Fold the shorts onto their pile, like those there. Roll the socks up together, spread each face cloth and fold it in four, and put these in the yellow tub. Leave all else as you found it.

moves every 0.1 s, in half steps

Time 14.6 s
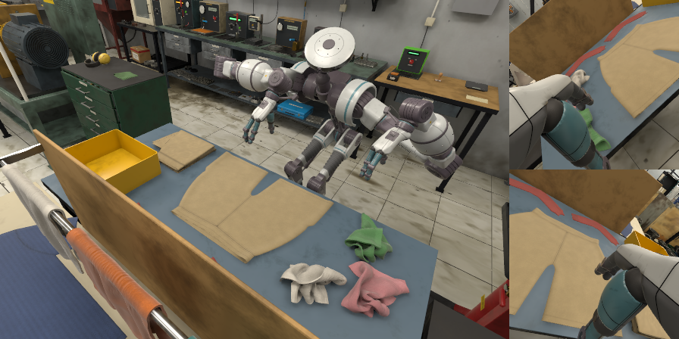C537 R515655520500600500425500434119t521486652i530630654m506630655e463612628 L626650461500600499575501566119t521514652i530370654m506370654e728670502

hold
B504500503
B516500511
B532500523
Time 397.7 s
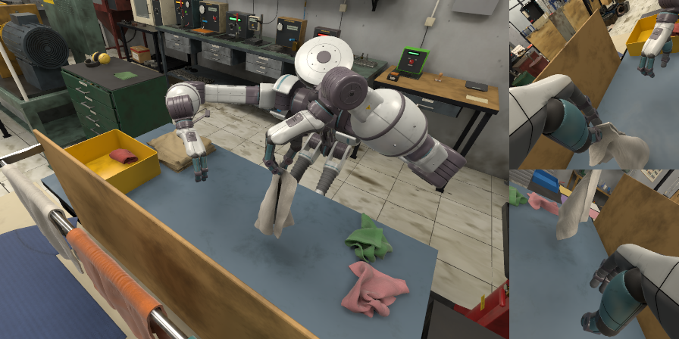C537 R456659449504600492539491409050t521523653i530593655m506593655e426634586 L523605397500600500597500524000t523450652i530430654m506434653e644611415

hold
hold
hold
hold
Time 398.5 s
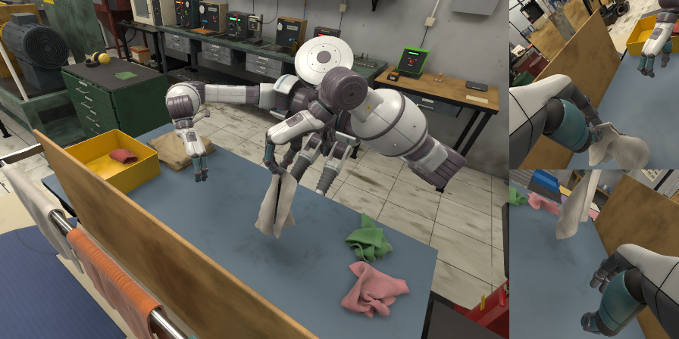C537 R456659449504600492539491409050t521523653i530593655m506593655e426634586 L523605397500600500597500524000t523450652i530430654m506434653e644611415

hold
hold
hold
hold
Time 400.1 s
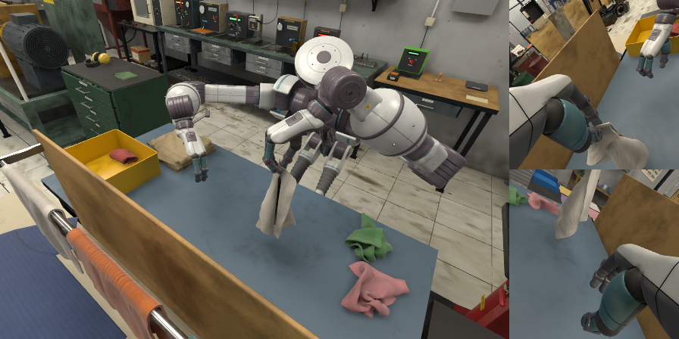C537 R456659449504600492539491409050t521523653i530593655m506593655e426634586 L523605398500600500597500524000t523450652i530430654m506434653e644611415

L487502591
L484502608
L483508615e493490501
L483510612e492484503
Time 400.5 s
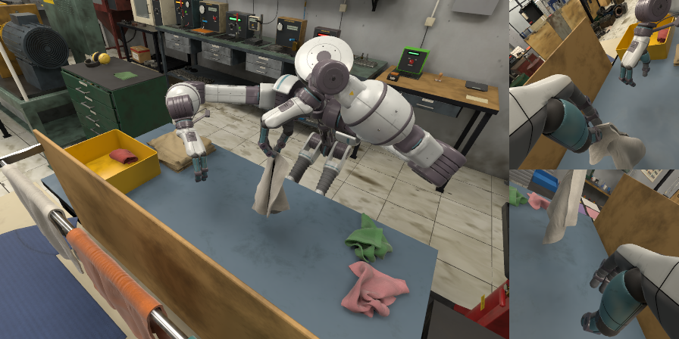C537 R456658449504600492539491409050t521523653i530593655m506593655e426634586 L520607421500600500597500524000t523450652i530430654m506434653e643610415

L484514599
L485516586
L486520568
L492522551
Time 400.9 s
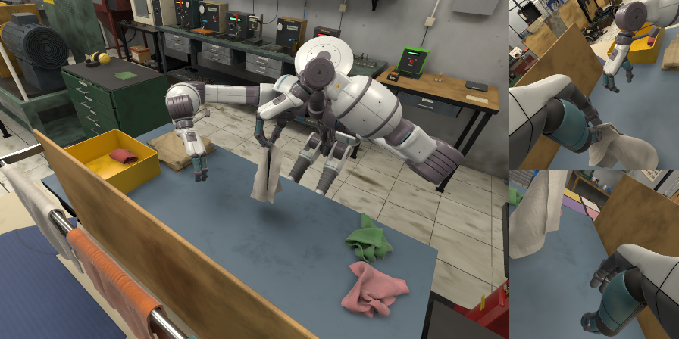C537 R456658449504600492539491409050t521523653i530593655m506593655e426634586 L517610437500600500597500524000t523450652i530430654m506434653e641608415

L496524530
L497528514
L497540500e508516497
L497552492500502500500e514520497
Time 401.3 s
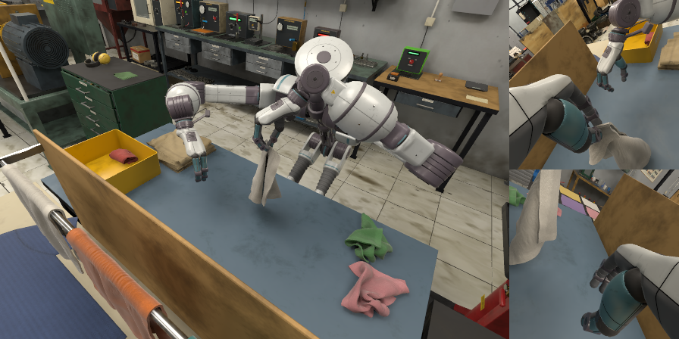C537 R456658449504600492539491409050t521523653i530593655m506593655e426634586 L516617440500600500597500524000t523450652i530430654m506434653e641611414

L500558483
L498556479
L500550475
L501546470
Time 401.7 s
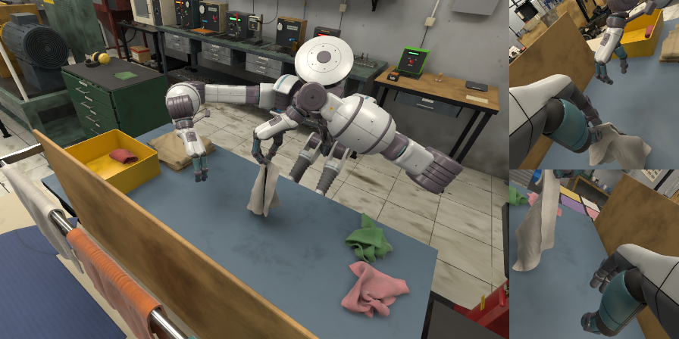C537 R456659449504600492539491409050t521523653i530593655m506593655e426634586 L516628435500600500597500523000t523450652i530430654m506434653e644616413

L505544463
L507542456
L507540450
L509540448
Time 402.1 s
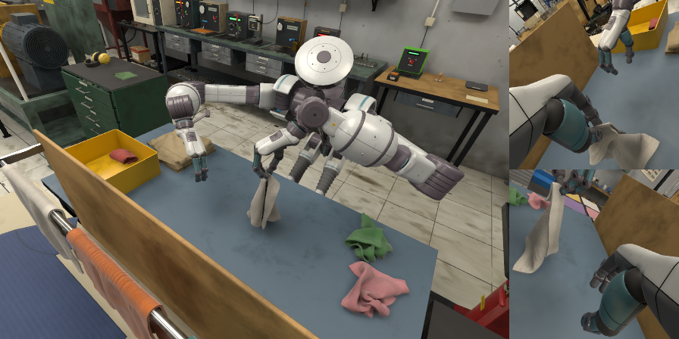C537 R456658449504600492539491409050t521523653i530593655m506593655e426634586 L517635428500600500597500523000t523450652i530430654m506434653e647622413

R500500500 L511538446e524522501
L511538443e523516503
L511538443
L509538445
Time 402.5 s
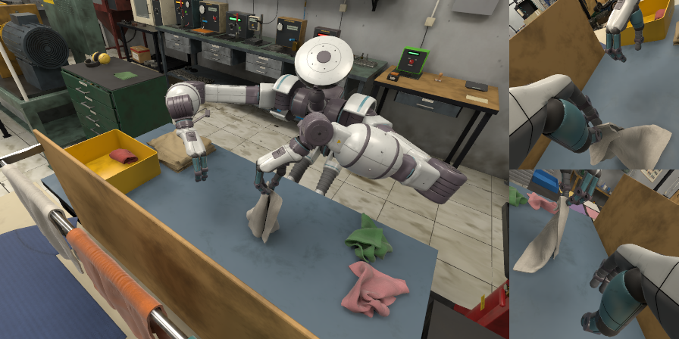C537 R456658449504600492539491409050t521523653i530593655m506593655e426634586 L519644415500600500597500523000t523450652i530430654m506434653e652626413

L511540446
L509540448
L508540449
L507542453
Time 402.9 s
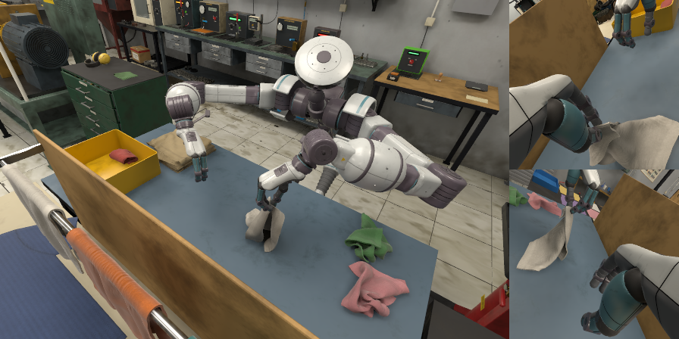C537 R456658449504600492539491409050t521523653i530593655m506593655e426634586 L521651406500600500597500523000t523450652i530430654m506434653e655631414

L507542453
L507542453
L507540453e507512501
L507542453
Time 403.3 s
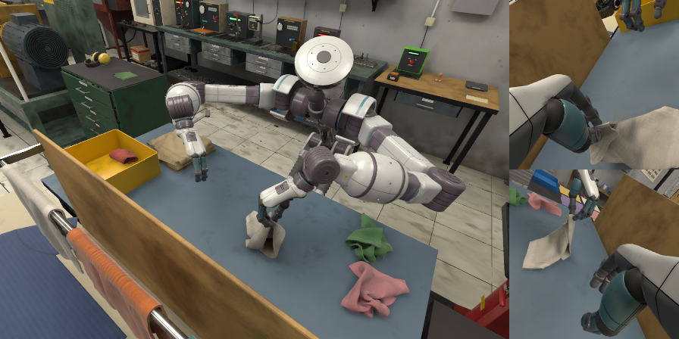C537 R456658449504600492539491409050t521523653i530593655m506593655e426634586 L522659397500600500597500523000t523450652i530430654m506434653e656635414

L507540453
L507542453
L507542453
L507542453
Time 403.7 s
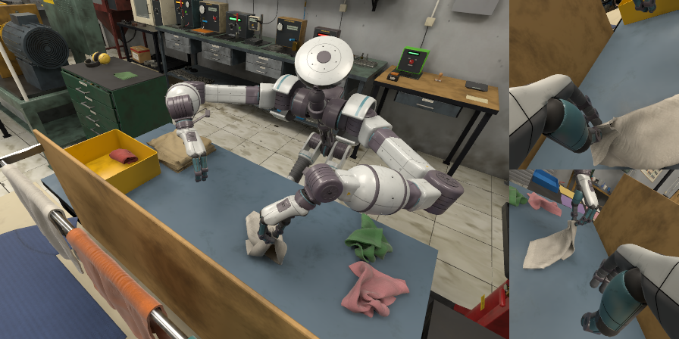C537 R456658449504600492539491409050t521523653i530593655m506593655e426634586 L523668386500600500597500523000t523450652i530430654m506434653e657639414

L505540452
L505540455
L504536459e497510500
L505532466e500504500
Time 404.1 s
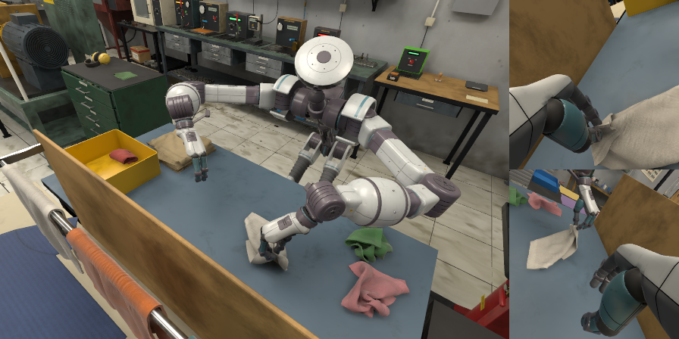C537 R456658449504600492539491409050t521523653i530593655m506593655e426634586 L524676377500600500597500523000t523450652i530430654m506434653e656642414

L503522475
L504516482
L501508490
hold
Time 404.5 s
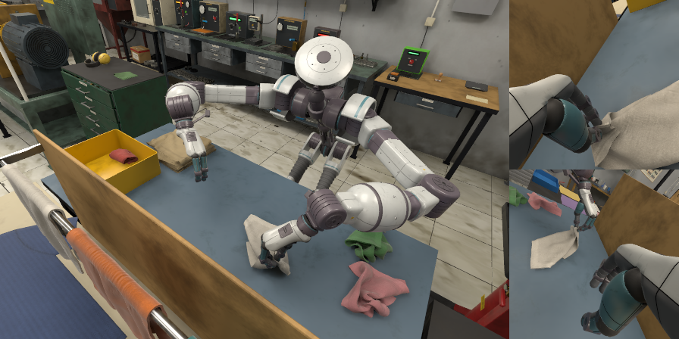C537 R456658449504600492539491409050t521523653i530593655m506593655e426634586 L525679374500600500597500523000t523450652i530430654m506434653e656643414

hold
hold
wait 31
R508504489503506500500
R520510474507512501500i500499500m500499500 L500502497
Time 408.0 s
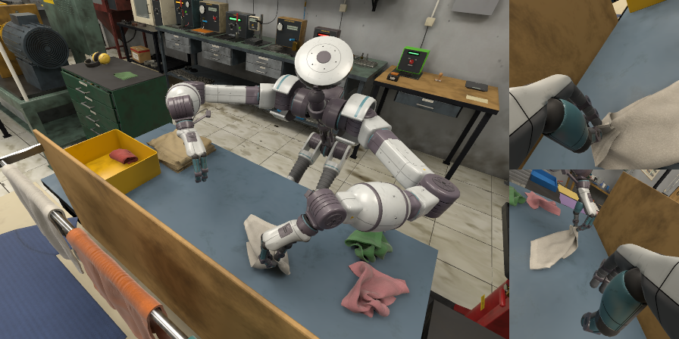C537 R457659448504600493537492407050t521523653i530593655m506593655e426634585 L525679374500600500597500523000t523450652i530430654m506434653e656643414

R532516459509520503500 L500506494
R538522447511526503500t500501500i500498500 L503510491
R542526443514530503500i500499500e512476431 L503510491
R545526440514532503500t500502500i500499500m500499500e516470423 L503510491
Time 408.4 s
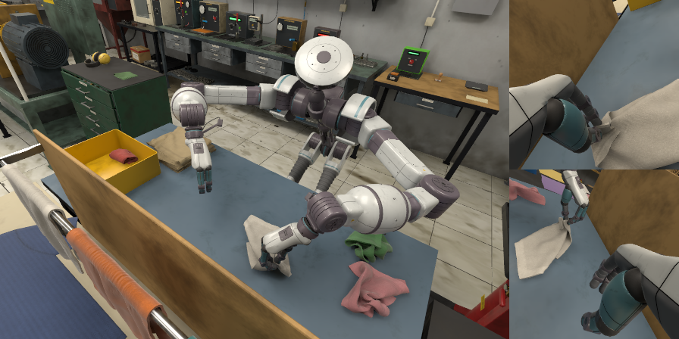C537 R464663438502600501520501402048t521524653i530591655m506592655e428631574 L525681372500600500597500523000t523450652i530430654m506434653e656644414

R545524440514534503500 L501510493
R546528442514532503500t500502500i500499500m500498500 L503512491
R545528443513530501500t500501500 L501512490
R543530444513530501500t500501500i500499500 L501512490
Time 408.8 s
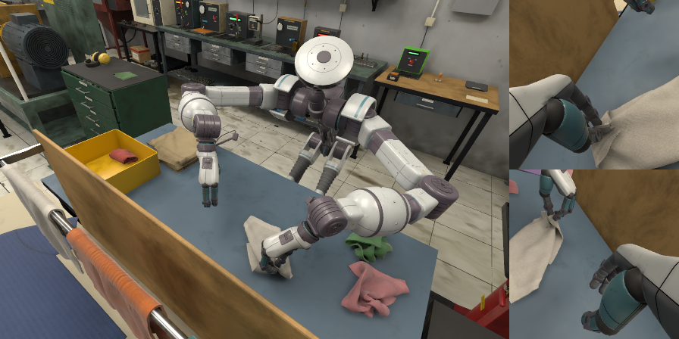C537 R473669427502599511498511401045t521525653i530590655m506590655e432627557 L525683370500600500597500523000t523450652i530430654m506434653e656645414

R542528449513528501500t500501500i500499500m500499500e530486423 L501512490
R542528452513528501500t500502500i500498500m500499500e533482426 L503512491
R541528456511526500500 L503512491
R542528457511526500500m500499500 L503510491
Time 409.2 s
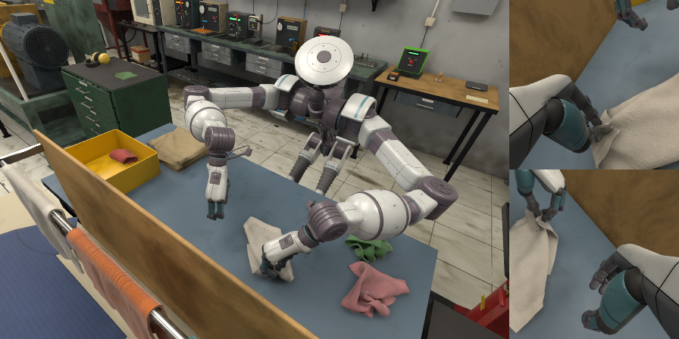C537 R481674418505598519479520404042t521527653i530589655m506589654e438624542 L526685369500600500597500523000t523450652i530430654m506434653e656645414

R539530463511524500500 L503514489
R541528464510524499500 L503514489
R541528467510522499500 L503514489
R539530469510522499500e535502447 L501512490
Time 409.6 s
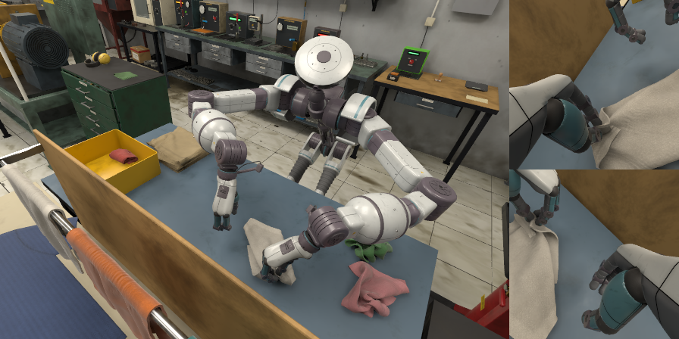C537 R489680411510596525464527411041t521527653i530588655m506589654e445625529 L526688366500600500597500523000t523450652i530430654m506434653e656647414

R537528469510522496500e535500450 L501514490
R535530470510522496500 L503516489
R532528473510520496500 L504516487
R531530474510518496500i500501500m500501500 L504514487
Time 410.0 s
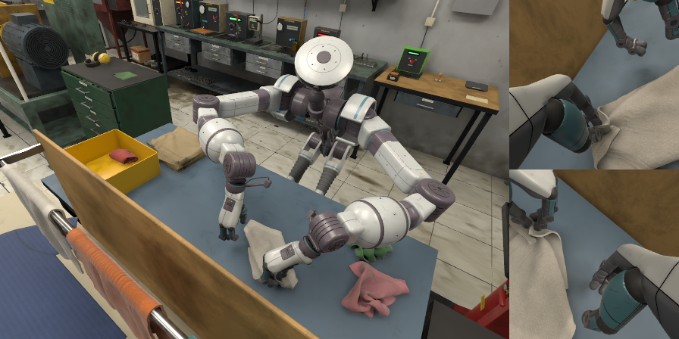C537 R496685406517594530453534418041t521527653i530588655m506589654e453626519 L527691364500600500597500523000t523450652i530430654m506434653e655648414

R525526477507518496500 L503514489
R524524481506514494500 L500512492
R515516487504510496500 L500508494
R511510491503506497500 L501504496
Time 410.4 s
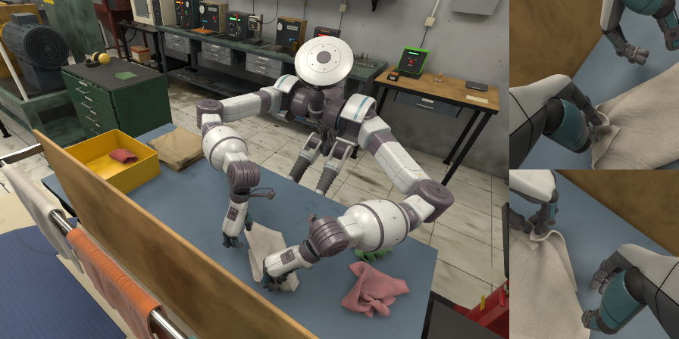C537 R501690402524592532446540426042t521527653i530589655m506589654e457629513 L527693362500600500597500523000t523450652i530430654m506434653e655649414

R504504496500504500500
L501502499
hold
hold
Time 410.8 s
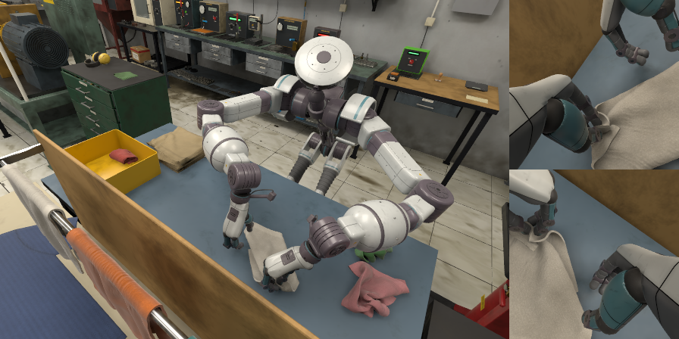C537 R501690402524592532445540426042t521527653i530589655m506589654e458629512 L527693362500600500597500523000t523450652i530430654m506434653e655650414

R501504493500492500500
R503510486499484501500
R505514477497476503500e513504487
R508516474496472501500i500499500m500499500e513506487
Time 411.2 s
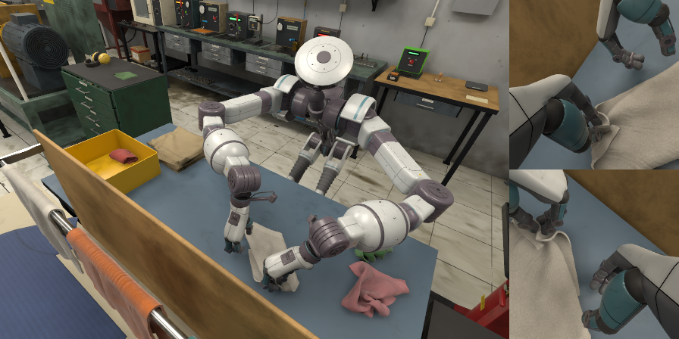C537 R502692399519592533454538420042t521527653i530589655m506589654e460630511 L527694362500600500597500523000t523450652i530430654m506434653e655650414

R511514474496472501500
R511514477497476500500
R515510484499486501500
R517506491
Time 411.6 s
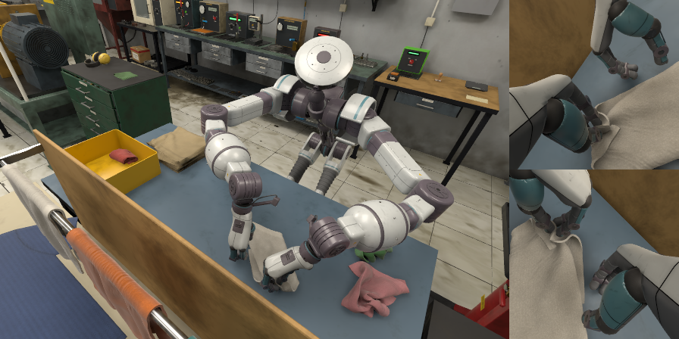C537 R504695395514593535466537414041t521527653i530588655m506589654e463632508 L527694362500600500597500523000t523450652i530430654m506434653e655650414

R523502500
R524502504
R523502505
R517504506
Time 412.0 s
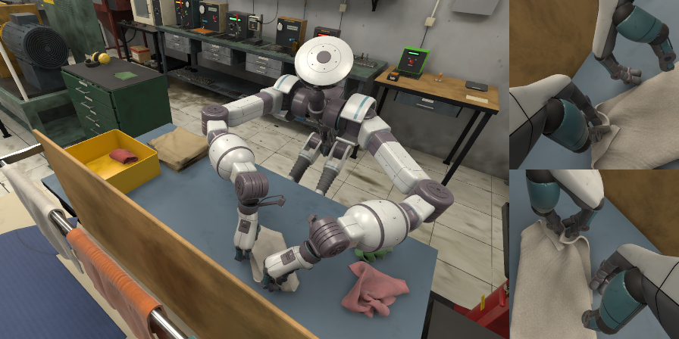C537 R509695396513593534466537414041t521527653i530588655m506589654e464632507 L527693362500600500597500523000t523450652i530430654m506434653e655650414

R511506503501500499500
R507508501504500499500i500501500m500501500
R503508500504500499500
R501506499504500499500
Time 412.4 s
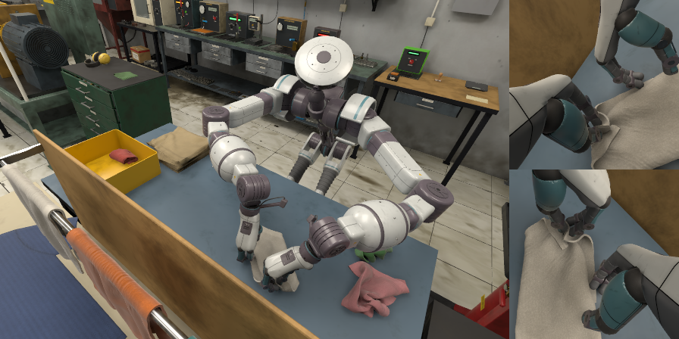C537 R510697396514592536466539414042t521527653i530589655m506589654e464633506 L527694362500600500597500523000t523450652i530430654m506434653e655650414

hold
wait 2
R499502501
R497504500
R496506499
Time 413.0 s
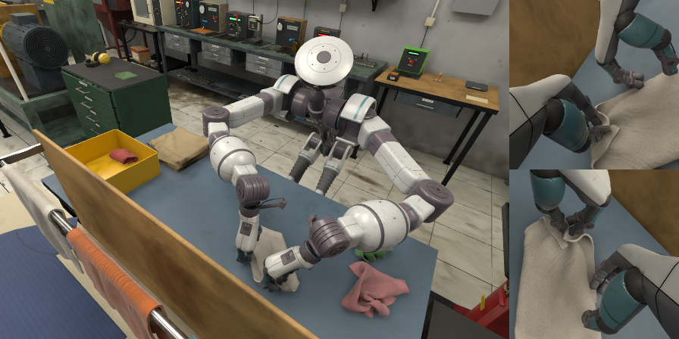C537 R510697396515592537466540415042t521527653i530589655m506589654e465634506 L527693362500600500597500523000t523450652i530430654m506434653e655650414

R493504499t500499500
R487502496500502500500
R479502493500504500500i500501500e499494501
R472502489500506500500
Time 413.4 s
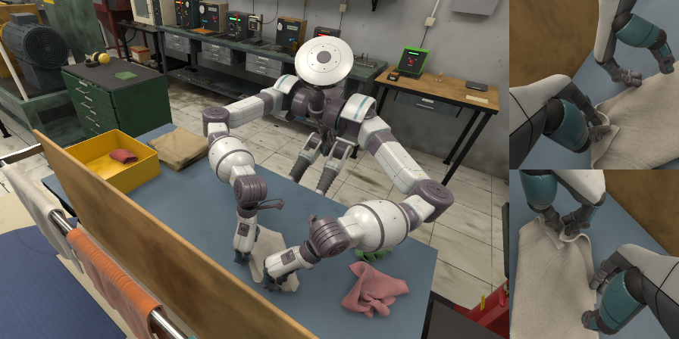C537 R508697395515592537465540415042t521527653i530588655m506589654e465634506 L527694362500600500597500523000t523450652i530430654m506434653e655650414

R467500488499508501500i500502500
R466500486497510500500i500503500
R466500486497510500500t500499500i500504500m500501500
R467502488499508501500
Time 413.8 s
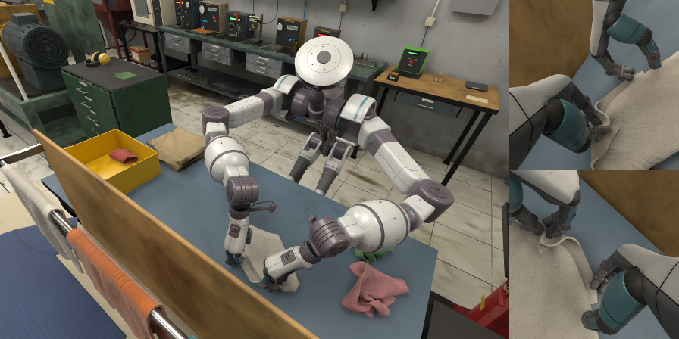C537 R501697392517592535460539417043t521526653i530590654m506590654e464634506 L527693362500600500597500523000t523450652i530430654m506434653e655650414

R470502490499508501500i500503500
R472502492499508501500
R472502492497508503500t500499500m500501500
R473502490497508503500
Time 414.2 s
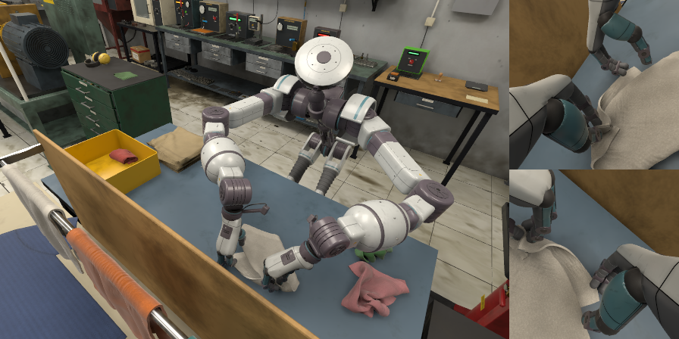C537 R496697391518593533456538419045t521526653i530591654m506590655e464634506 L527693362500600500597500523000t523450652i530430654m506434653e655650414

R472502492496508501500i500503501
R474502492496506501500
R479502496497506503500e497492503
R486502497
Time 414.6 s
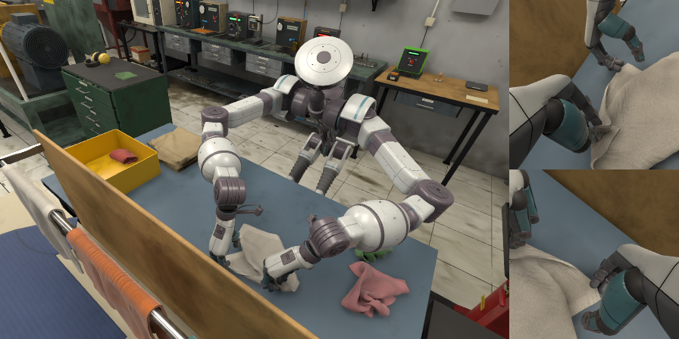C537 R490697389519594529451535420046t521525653i530592655m506591655e463634507 L527693362500600500597500523000t523450652i530430654m506434653e655650414

R489502497499504501500
hold
hold
Ri500502500
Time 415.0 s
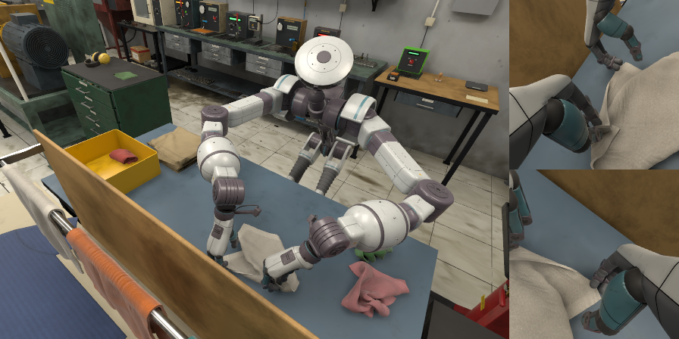C537 R489698388519594528449534421046t521525653i530592655m506591655e463633507 L527693362500600500597500523000t523450652i530430654m506434653e655650414

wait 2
R500494500499498501500i499502500
R500486500497494503500i499501500
R500474500493488504500
R501470501492484506500i500499500
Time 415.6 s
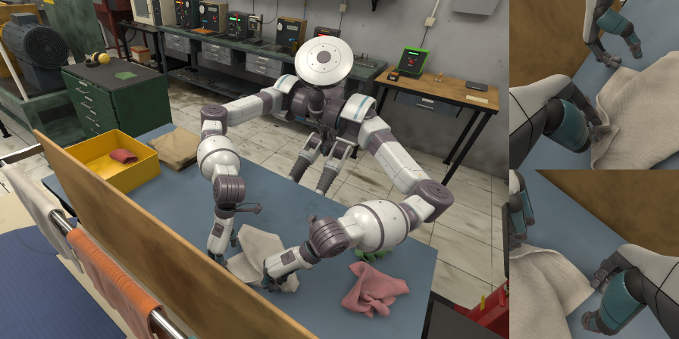C537 R489695388516595527452531418047t521525653i529593655m506591655e462632508 L527694362500600500597500523000t523450652i530430654m506434653e655649414

R501472501490482504500i500498500
R503482500490478504500
R501492499489474503500
R503498497489472503500
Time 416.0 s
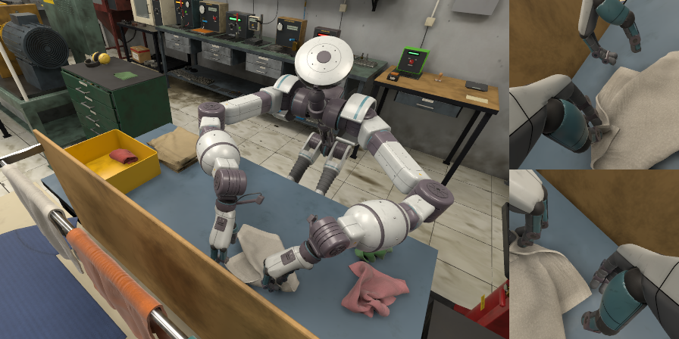C537 R489691388509597522465523409046t521525653i529591655m506591655e459631511 L527693362500600500597500523000t523450652i530430654m506434653e655649414

R504502496490470501500e486506514
R510500496490466501500
R508500494489464500500
R508500494487462499500
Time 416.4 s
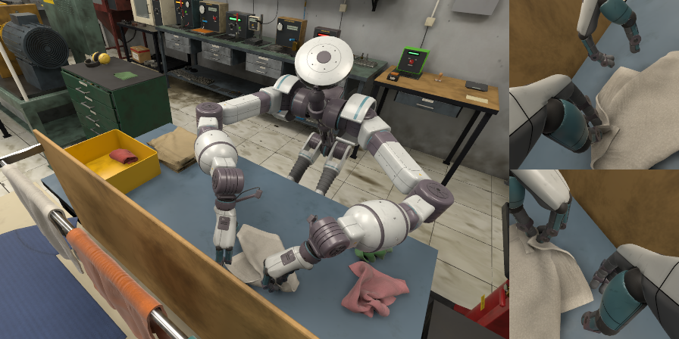C537 R490691387503599516486516402046t521525653i529591655m506591655e456633514 L527694362500600500597500523000t523450652i530430654m506434653e655650414

R508502494487460499500
R511502494490460499500
R510502493490460499500e496518504
R510500493490462499500
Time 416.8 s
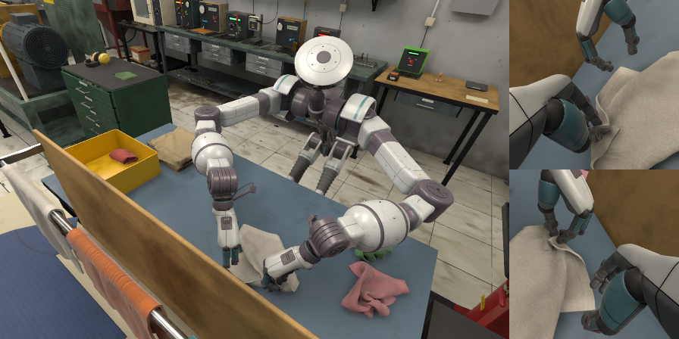C537 R492691385500600509514509401046t521525653i529591655m506591655e455638516 L527694362500600500597500523000t523450652i530430654m506434653e655650414

R508502494490462499500
R508502494493464499500
R506502494493468499500
R508502494493472499500
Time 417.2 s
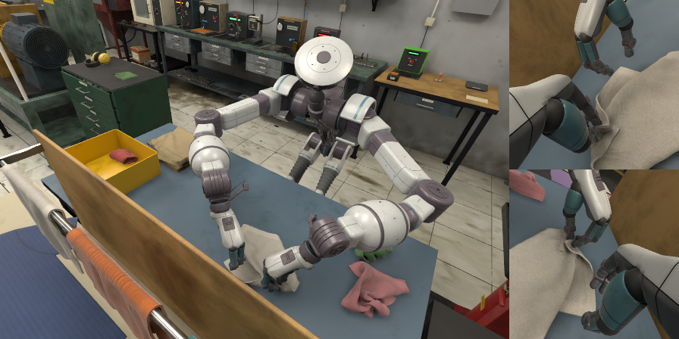C537 R494692384499600503539503408046t521525653i529591655m506591655e455643516 L527693362500600500597500523000t523450652i530430654m506434653e655650414

R504502496494476497500
R504502499496480499500
R501506499499484499500
R501506499499486499500
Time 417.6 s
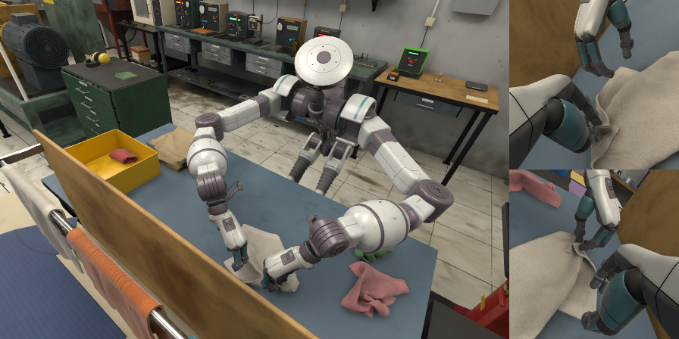C537 R494692383500600500552500414046t521525653i529591655m506591655e456646515 L527694362500600500597500523000t523450652i530430654m506434653e655650414

R500512500499488499500e504506496
R499518501499490499500
R499524501499492499500
R500528500499494499500
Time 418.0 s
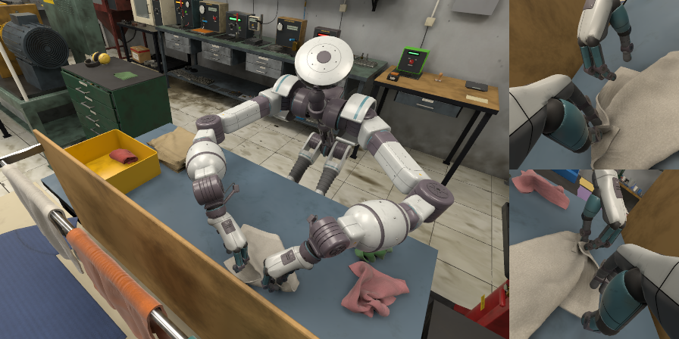C537 R494695383501600499558498419046t521525653i529591655m506591655e457649514 L527693362500600500597500523000t523450652i530430654m506434653e655650414

R500526500499494499500
R500520500
R500516500500498500500
R500512500
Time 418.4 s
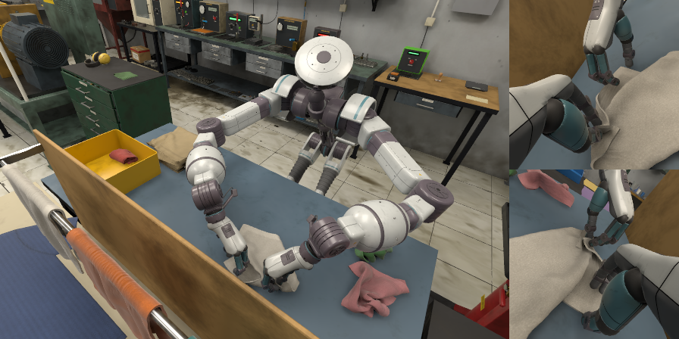C537 R495700383502600498561497420046t521525653i529591655m506591655e458652514 L527694362500600500597500523000t523450652i530430654m506434653e655650414

hold
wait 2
Rt500501500i500499500m500498500
R500502497t500504500i500498500m500499500
R501504496t501511498i500493499m500497499
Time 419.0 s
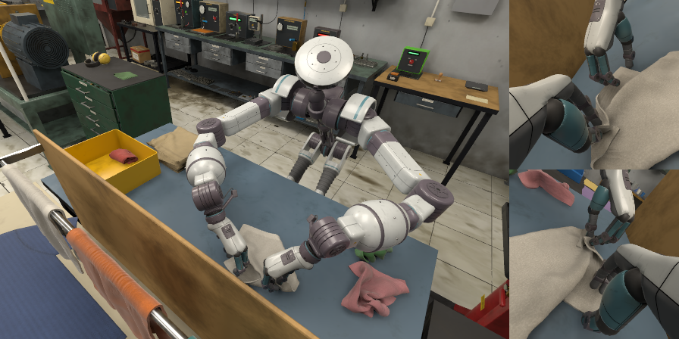C537 R495700383502600498561497420045t521525653i529590655m506590654e458652514 L527693362500600500597500523000t523450652i530430654m506434653e655650414

R503504494t501519496i500488498m500494499
Rt502522494i500485496m500492498
R503502497t501517495i500488497m500492498
R503502497t501509498m500495499
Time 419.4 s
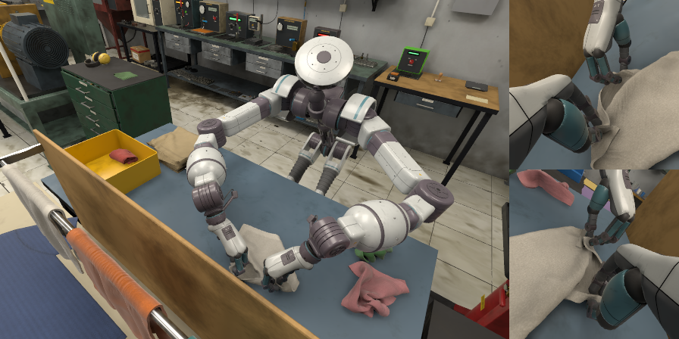C537 R495701382502600498560497420010t523548648i529576651m506582652e458652513 L527694362500600500597500523000t523450652i530430654m506434653e655650414

R504500496t500502500i500497500
R503500497499500499500t500499501m500498501
R503500497t499499501i500498500
R501502496t499499502
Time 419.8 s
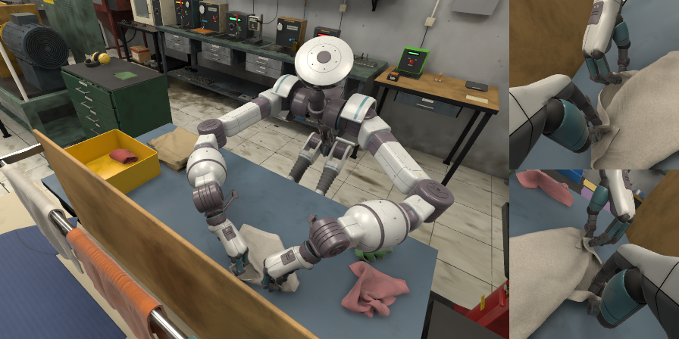C537 R496701382502600497560497420008t523548649i529575652m506579653e459653513 L527694362500600500597500523000t523450652i530430654m506434653e655650414

Rt500500501i500498500m500498500
R504502496
Rt500500501m500499501
Rt500498501i500500501
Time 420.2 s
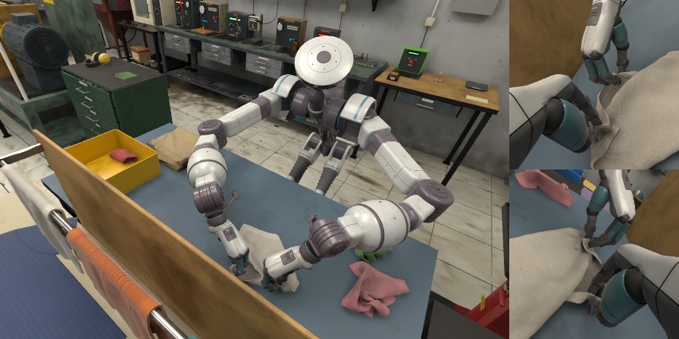C537 R496701381502600497561497420008t522547651i529574652m506577653e459653512 L527693362500600500597500523000t523450652i530430654m506434653e655650414

Rt499496501i500501501
R499502499
Rt500496501
Rt500497501i500502501m500501501
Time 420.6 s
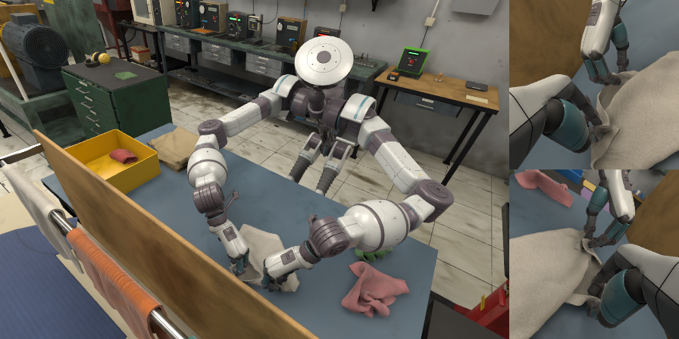C537 R496700381502600497561497420012t522543652i529575654m506577653e460653512 L527693362500600500597500523000t523450652i530430654m506434653e655650414

Rt500497501
Rt500497501
hold
R501504499t500501500i500499500m500499500
R503504497t501507499i500495499m500498500
R503504494t501515496i500491497m500495499
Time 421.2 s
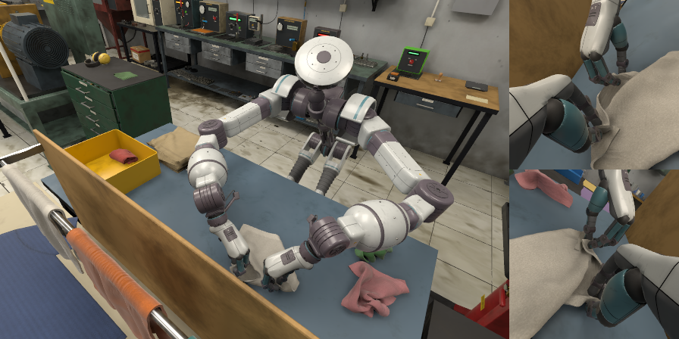C537 R497700380502600497561497420008t522546652i529573654m506575654e460653512 L527693362500600500597500523000t523450652i530430654m506434653e655650414

Rt502523491i500485494m500492497
Rt502522491i500485494m500492497
hold
R500502500i499485495
R500502500i499484495
Rt502521492m500494498
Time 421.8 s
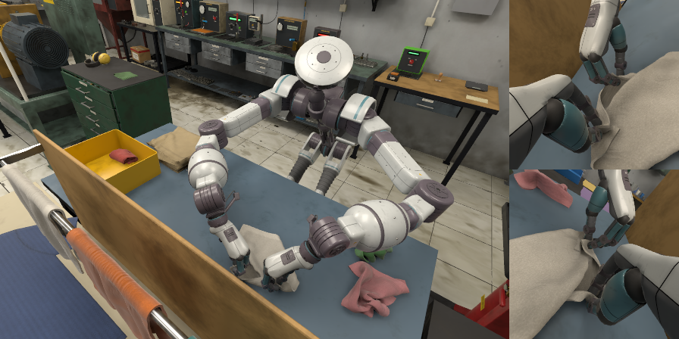C537 R497700380502600497561496420002t522549651i529572654m506571653e460653511 L527693362500600500597500523000t523450652i530430654m506434653e655650414

Ri500483494
Rt502522491m500494498
Rt502523491i500482494m501493498
Ri500482493
hold
Rt502524490i499481493m500493497
hold
R500500500 L500498500
R497494500501502501500t502525490 L500496500
R496486501501506501500m501493497 L499490499
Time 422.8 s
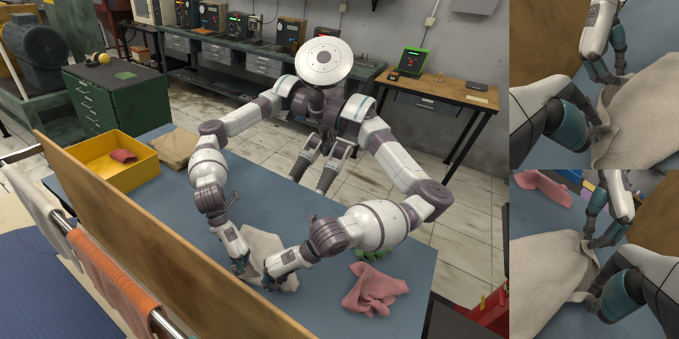C537 R497700380502600498560497420002t522548652i529571655m506569653e460652511 L527693362500600500597500523000t523450652i530430654m506434653e655649414

R496478504501508501500e490474504 L500484500
R494470506501510501500t503526489e489470506 L500478500
R493462507503510503500i500480492m500492496 L501474501
R493460510503512503500 L499470501
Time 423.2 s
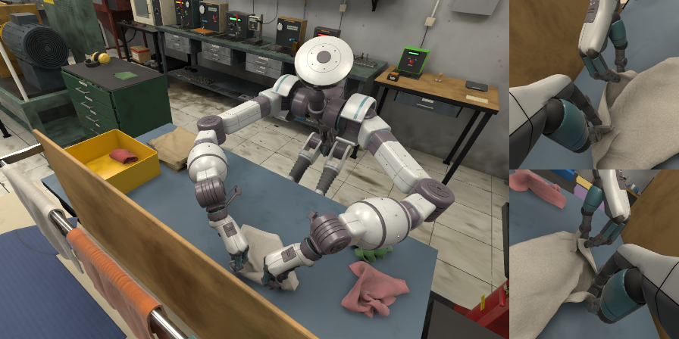C537 R496694381501600499555499417002t522549652i529571655m506569654e458647513 L527689362500600500597500523000t523450652i530430654m506434653e654648414

R490458510501512501500 L499468501
R487454513500514500500 L497464503e497480497
R486448514500514500500 L499460504
R487444521501516499500 L496452510500498500500
